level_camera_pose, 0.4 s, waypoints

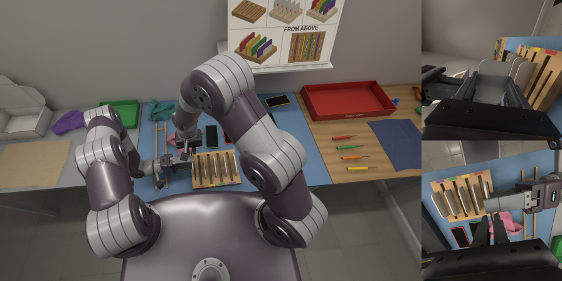R -80 686 343, 0 100 1, -99 0 -12, 13. L -80 731 310, 99 1 13, -1 100 1, 59. Base. Head -3 60. Camera 1673, 0 87 50, 100 0 0
R480671336500600501401500488013 L480683327599501513499600501059 B500500500 E500500

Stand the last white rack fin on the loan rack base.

R480677336500600501401500489014 L480683328599501513499600501048 E500499
